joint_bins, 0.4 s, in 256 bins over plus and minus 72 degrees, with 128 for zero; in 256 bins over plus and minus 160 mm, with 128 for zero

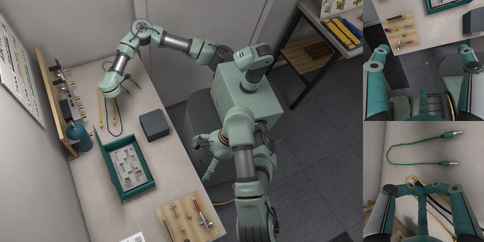R joints 103 32 -115 90 -141 126 104, 537 -316 67, -3 -55 -83, 4 83 -55, 2, tips 0 -8 130, 9 3 133, -9 2 133. L joints 130 51 -64 132 -94 141 -23, 247 228 332, 17 1 -99, 44 -90 7, 142, tips 0 82 147, 71 -41 147, -71 -41 147. Torso joints 238. Base. Camera 474 484 1166, -17 -44 -88, -96 26 6

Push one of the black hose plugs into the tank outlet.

129 129 128 131 128 128 127 0 128 128 128 128 128 128 128 128 128 128 128 128 128 128 128 128 255 128 128 128 128 128 128 128 128 128 128 128 128 128
